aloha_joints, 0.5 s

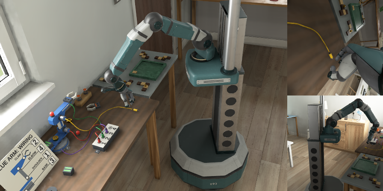R joints -24 51 87 69 124, 488 215 786, -25 43 -87, -34 -88 -34, 13, tips 18 27 107, 17 67 108, 6 44 74. Torso joints 579. Base. Camera 294 1569 1896, 7 -79 -61, -100 -1 -9
[-0.425, 0.890, 1.512, 1.201, 2.168, 0.14, 0.018, 0.027, 0.107, 0.017, 0.067, 0.108, 0.006, 0.044, 0.074, 0.579, 0.000, 0.000, 0.000]

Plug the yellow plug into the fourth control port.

[-0.389, 1.104, 1.289, 1.527, 2.314, 0.14, 0.017, 0.027, 0.107, 0.017, 0.067, 0.107, 0.006, 0.044, 0.074, 0.579, 0.000, 0.000, 0.000]
